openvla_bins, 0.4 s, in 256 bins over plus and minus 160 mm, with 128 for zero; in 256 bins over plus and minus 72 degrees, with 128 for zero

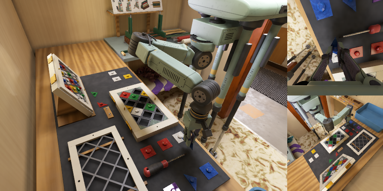R 193 183 668, -3 79 61, -98 11 -19, 13. Base. Camera 622, 3 -79 -61

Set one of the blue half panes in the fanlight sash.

78 90 160 128 128 127 0 128 128 128
